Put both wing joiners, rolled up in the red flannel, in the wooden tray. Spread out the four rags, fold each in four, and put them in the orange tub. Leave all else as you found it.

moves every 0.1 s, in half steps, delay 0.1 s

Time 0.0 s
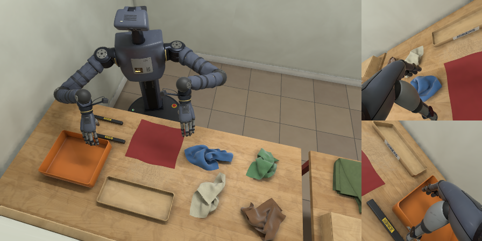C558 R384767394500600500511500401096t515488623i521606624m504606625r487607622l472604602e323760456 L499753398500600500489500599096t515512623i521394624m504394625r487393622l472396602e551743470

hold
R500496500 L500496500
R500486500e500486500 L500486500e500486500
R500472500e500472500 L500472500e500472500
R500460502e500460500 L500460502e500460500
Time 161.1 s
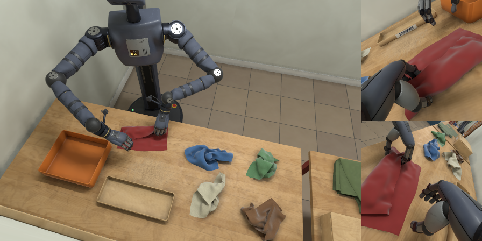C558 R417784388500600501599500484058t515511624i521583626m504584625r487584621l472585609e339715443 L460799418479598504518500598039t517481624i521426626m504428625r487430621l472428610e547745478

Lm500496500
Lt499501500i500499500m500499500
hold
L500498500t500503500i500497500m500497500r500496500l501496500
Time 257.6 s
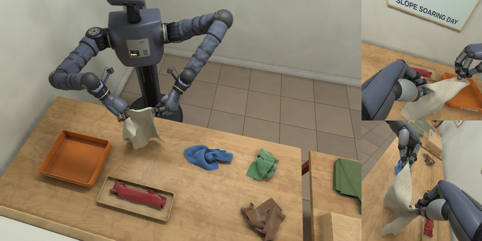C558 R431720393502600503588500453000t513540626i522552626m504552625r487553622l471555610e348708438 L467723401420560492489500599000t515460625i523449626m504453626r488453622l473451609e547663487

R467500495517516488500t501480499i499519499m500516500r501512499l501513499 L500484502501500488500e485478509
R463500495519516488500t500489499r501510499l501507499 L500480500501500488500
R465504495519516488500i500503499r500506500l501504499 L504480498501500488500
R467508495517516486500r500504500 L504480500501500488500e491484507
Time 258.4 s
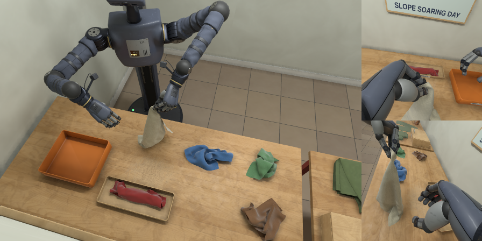C558 R418723392525594524574498432037t515521624i521573625m504572626r488573622l472575609e337715443 L468716401432573493489499599000t515460625i523449626m504453626r488453622l473451609e542655490

R480522498514516481500 L498482500501500488500e492490503
R478524500513516483500 L498484498501500486500e490492501
R478524500513516483500 L496484498501500486500e490492499
R478524500514518481500 L496484500501500488500e490492499
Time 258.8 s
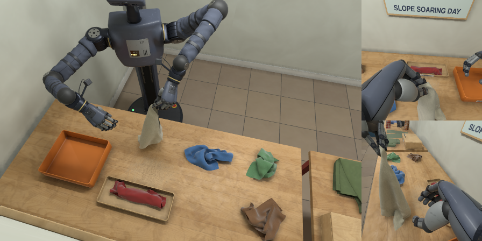C558 R414728392540587529565496424036t515522624i521573625m504572626r487573622l472575609e331721448 L468713400440580494489500599000t515460625i523449626m504453626r488453622l473451609e540653490

R478524500514518481500 L496484500501500488500e490492499
R480524500515516483500 L496486498501500488500e490494495
R480524498513516483500 L494486499501500488500e490494495
R480526500513516483500 L494486499503500488500e490496495
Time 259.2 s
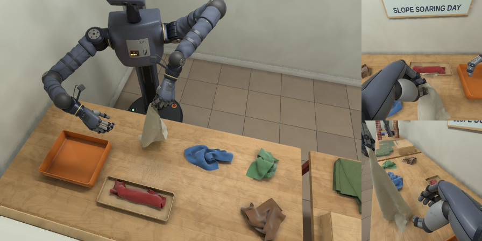C558 R410733392555577532554497416036t515522624i521573625m504572626r487573622l472575609e325726454 L467710400447585494489500599000t515460625i523449626m504453626r488453622l473451609e538652490

R480526502515516483500 L494486501503500486500e487496493
R482524500514516481500 L494486501501500486500e487496493
R486528501512516481500 L494484499501500488500e489496493
R494534503510516479500 L494486499501500488500e487496491
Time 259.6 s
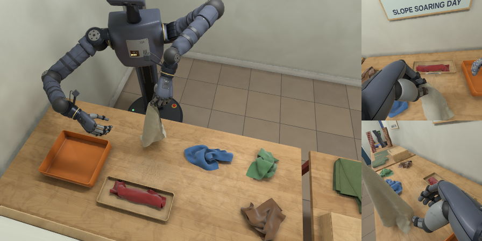C558 R407738391569565532543499410036t515522624i521573625m504572626r487573622l472575609e320731460 L466707400456590495489500599000t515460625i523448626m504453626r488453622l473451609e535651489

R500536504508514477500 L494486499501500488500e487496491
R506538503508514477500 L494486499501500488500e487496491
R510540505508514477500 L494486499501500488500e487496491
R514540505506514475500 L494486499501500486500e485496491
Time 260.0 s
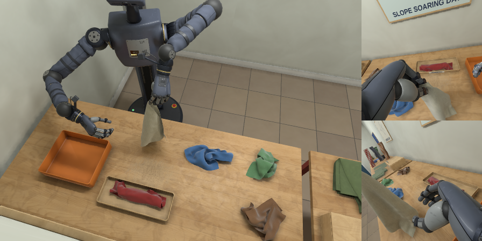C558 R408745392582551527532499405036t515522624i521573625m504572626r487573622l472575609e317736467 L465704400464593496489500599000t515460625i523448626m504453626r488453622l473451609e533650487

R514540505506512475500 L496486500501500486500e485498491
R515540507506512475500 L494486499501500488500e485498491
R515540507506514475500 L494486499503500488500e485498489
R515542507506514475500 L494486499503500488500e485498489
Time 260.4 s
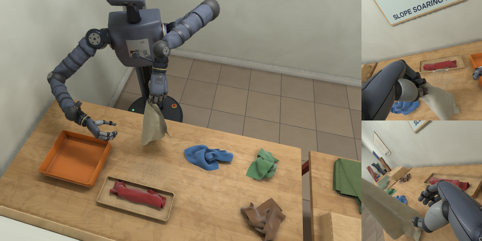C558 R411753393592534521523498403036t515522624i521573625m504572626r487573622l472575609e317744472 L464701399474596497489500599000t515460625i523448626m504453625r488453622l473451609e530649485

R512540505506512477500 L494486501501500488500e485496491
R510536505506512479500 L496488500501500488500e483494493
R510530503505510484500 L496490500501500490500e484492497
R508522503503506488500 L498492498501500494500e486494499
